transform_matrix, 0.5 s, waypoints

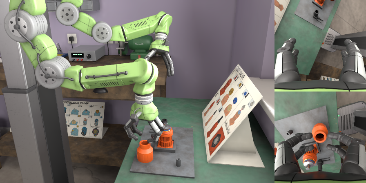R 404 -179 87, -1 1 -100, -97 23 1, 35, tips 18 -26 130, 18 25 131, -18 25 131, -18 -25 131. L 404 213 235, -8 -46 -88, -89 -37 27, 126, tips 18 74 147, 18 -74 147, -18 -74 147, -18 74 147. Base. Camera 536 -963 564, -18 92 -34, 98 18 -3
right matrix: -0.233 -0.972 -0.006 0.404 -0.972 0.233 0.008 -0.179 -0.006 0.008 -1.000 0.087; gripper: 0.035; thumb: 0.018 -0.026 0.130; index: 0.018 0.025 0.131; middle: -0.018 0.025 0.131; ring: -0.018 -0.025 0.131
left matrix: 0.456 -0.886 -0.079 0.404 -0.805 -0.374 -0.461 0.213 0.379 0.274 -0.884 0.235; gripper: 0.126; thumb: 0.018 0.074 0.147; index: 0.018 -0.074 0.147; middle: -0.018 -0.074 0.147; ring: -0.018 0.074 0.147
base: 0.000 0.000 0.000

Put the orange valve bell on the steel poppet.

right matrix: -0.234 -0.972 0.006 0.405 -0.972 0.234 -0.001 -0.177 0.000 -0.006 -1.000 0.057; thumb: 0.018 -0.024 0.130; index: 0.018 0.024 0.131; middle: -0.018 0.023 0.131; ring: -0.018 -0.024 0.130
left matrix: 0.456 -0.886 -0.079 0.404 -0.805 -0.374 -0.460 0.213 0.378 0.274 -0.884 0.235
